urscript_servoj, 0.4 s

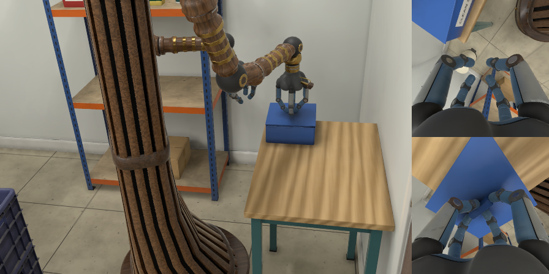R joints -40 19 2 74 -2 -94 -117, 557 127 114, 1 -3 -100, -90 43 -2, 14, tips 0 -16 179, 40 0 178, 0 19 179, -44 0 179. L joints -38 -35 26 123 7 -76 71, 388 304 128, 27 6 -96, -57 -79 -21, 45, tips 0 32 179, 32 0 179, 0 -32 179, -32 0 179. Torso joints 645. Base. Camera -151 -1576 1054, 16 85 -50, 97 -22 -7
servoj([-0.6959, 0.3403, 0.0357, 1.2883, -0.0398, -1.6372, -2.0388]) # right
rq_move(236) # right
set_thumb([0.000, -0.016, 0.179]) # right
set_index([0.040, 0.000, 0.178]) # right
set_middle([0.000, 0.019, 0.179]) # right
set_ring([-0.044, 0.000, 0.179]) # right
servoj([-0.6711, -0.6192, 0.4509, 2.1508, 0.1175, -1.3346, 1.2373]) # left
rq_move(196) # left
set_thumb([0.000, 0.032, 0.179]) # left
set_index([0.032, 0.000, 0.179]) # left
set_middle([0.000, -0.032, 0.179]) # left
set_ring([-0.032, 0.000, 0.179]) # left
set_torso([0.645])
set_base([0.000, 0.000, 0.0000])

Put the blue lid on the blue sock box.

servoj([-0.6890, 0.3348, 0.0436, 1.2867, -0.0166, -1.6246, -2.0514]) # right
rq_move(255) # right
set_thumb([-0.001, -0.005, 0.173]) # right
set_index([0.023, -0.001, 0.172]) # right
set_middle([-0.001, 0.002, 0.169]) # right
set_ring([-0.025, 0.000, 0.172]) # right
set_middle([0.000, -0.033, 0.179]) # left
set_ring([-0.033, 0.000, 0.179]) # left
set_base([0.000, 0.000, -0.0002])
